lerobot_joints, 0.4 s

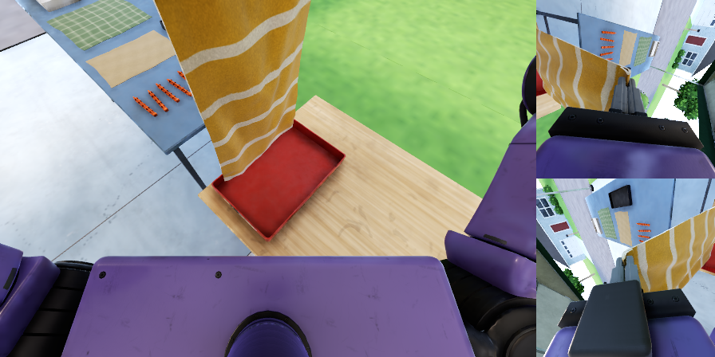R joints 120 27 102 54 86 86 -127, 660 -106 673, 55 59 -59, -40 -43 -81, 6. L joints 166 12 66 89 -18 -141 61, 428 114 673, 56 59 -59, 41 42 81, 4. Torso joints 840. Base. Head 0 64. Camera 113 0 734, 44 0 -90, 0 -100 0
{"right_j1.pos": 120.0, "right_j2.pos": 26.8, "right_j3.pos": 101.6, "right_j4.pos": 53.9, "right_j5.pos": 85.7, "right_j6.pos": 86.4, "right_j7.pos": -126.9, "right_grip.pos": 6, "left_j1.pos": 165.5, "left_j2.pos": 12.2, "left_j3.pos": 65.8, "left_j4.pos": 88.7, "left_j5.pos": -17.7, "left_j6.pos": -140.9, "left_j7.pos": 61.1, "left_grip.pos": 4, "t1.pos": 840.1, "forward.pos": 0.0, "left.pos": 0.0, "turn_left.pos": 0.0, "pan.pos": 0.0, "tilt.pos": 64.2}

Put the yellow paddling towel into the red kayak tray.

{"right_j1.pos": 117.6, "right_j2.pos": 28.7, "right_j3.pos": 101.3, "right_j4.pos": 58.3, "right_j5.pos": 85.3, "right_j6.pos": 84.1, "right_j7.pos": -124.7, "right_grip.pos": 8, "left_j1.pos": 163.3, "left_j2.pos": 14.4, "left_j3.pos": 66.6, "left_j4.pos": 93.1, "left_j5.pos": -19.7, "left_j6.pos": -138.8, "left_j7.pos": 63.6, "left_grip.pos": 1, "t1.pos": 839.8, "forward.pos": 0.2, "left.pos": 0.0, "turn_left.pos": 0.0, "pan.pos": 0.0, "tilt.pos": 64.1}
